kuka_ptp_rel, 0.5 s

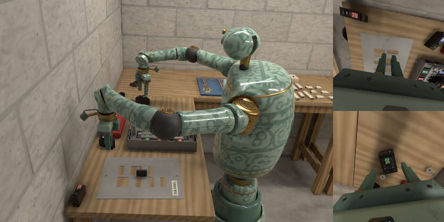R joints 104 37 -109 53 -106 96 -59, 623 -364 951, 1 0 -100, -70 71 0, 69. L joints 111 46 -103 82 132 -106 77, 561 307 1013, 1 1 -100, 15 -99 -1, 15. Torso joints 304. Base. Camera 166 1155 1661, 17 -87 -47, -98 -22 4

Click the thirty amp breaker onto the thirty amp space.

R: PTP_REL {A1 -6.27, A2 -1.36, A3 1.26, A4 -2.67, A5 0.69, A6 -5.97, A7 1.18}
L: PTP_REL {A1 0.03, A2 0.07, A3 0.00, A4 0.11, A5 -0.01, A6 0.01, A7 0.04}
